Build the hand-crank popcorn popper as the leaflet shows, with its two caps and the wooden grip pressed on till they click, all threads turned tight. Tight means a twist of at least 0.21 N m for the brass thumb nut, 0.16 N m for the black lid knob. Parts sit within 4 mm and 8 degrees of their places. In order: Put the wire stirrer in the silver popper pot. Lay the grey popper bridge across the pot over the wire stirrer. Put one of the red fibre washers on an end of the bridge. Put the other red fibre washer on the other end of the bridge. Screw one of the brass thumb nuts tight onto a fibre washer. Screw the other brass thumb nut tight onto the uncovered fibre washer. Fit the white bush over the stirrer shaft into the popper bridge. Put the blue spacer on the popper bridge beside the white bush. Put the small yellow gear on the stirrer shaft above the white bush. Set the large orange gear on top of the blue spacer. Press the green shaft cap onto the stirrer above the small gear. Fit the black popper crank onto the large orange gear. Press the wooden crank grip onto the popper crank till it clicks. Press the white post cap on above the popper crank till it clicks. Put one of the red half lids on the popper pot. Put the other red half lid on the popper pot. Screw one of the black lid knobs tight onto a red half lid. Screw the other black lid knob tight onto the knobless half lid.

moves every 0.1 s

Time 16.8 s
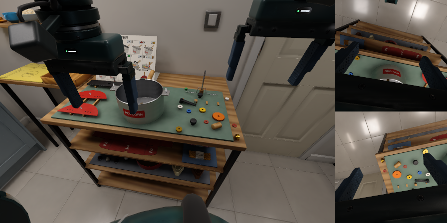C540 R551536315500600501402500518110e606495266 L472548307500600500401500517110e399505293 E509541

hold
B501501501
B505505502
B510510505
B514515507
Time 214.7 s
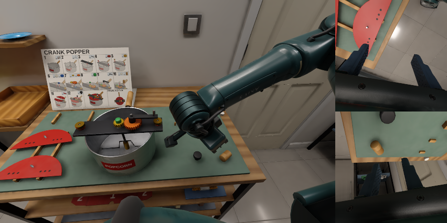C540 R542592320548580535449493586038e582520318 L396577293500600500529500404078e369529224 E487541

R532540493502493488500
R523538495502495491500
R513534497502497493500
R505520498
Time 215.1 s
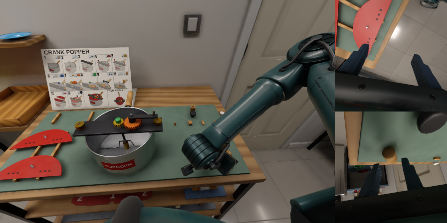C540 R552609318557571541442499581038e578530322 L396577293500600500529500404078e369529224 E487541

R501506499
R500500500499500500500
hold
R500500500500500500500
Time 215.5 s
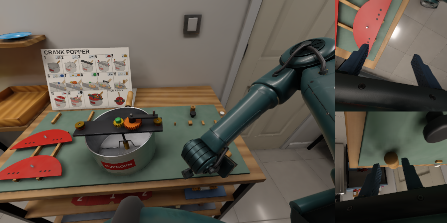C540 R553611317557571541442500581038e578531322 L396577293500600500529500404078e369529224 E487541

hold
R501501501
R505506505
R509511508500499500500
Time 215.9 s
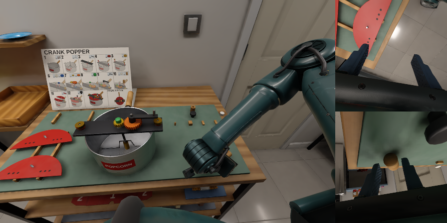C540 R554612319557571541441500581038e579532322 L396577293500600500529500404078e369529224 E487541

R510511508
R508509506
R504505503
hold
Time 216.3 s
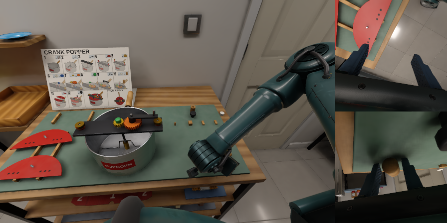C540 R557616321557571542441500581038e581533321 L396577293500600500529500404078e369529224 E487541

hold
R500500500500500500462
hold
hold
hold
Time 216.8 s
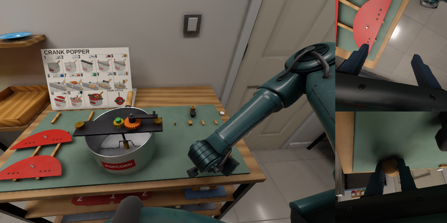C540 R557616321557571542441500581025e581533321 L396577293500600500529500404078e369529224 E487541

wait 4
R499500501
hold
R499500500
hold
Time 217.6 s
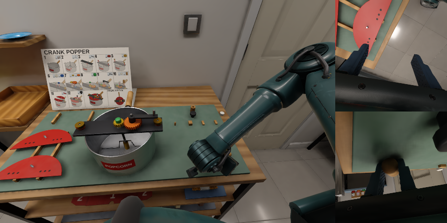C540 R557616321557571542441500581024e581533321 L396577293500600500529500404078e369529224 E487541

hold
R499492502504504503500
R498484505509509508500
R496486510517517515500
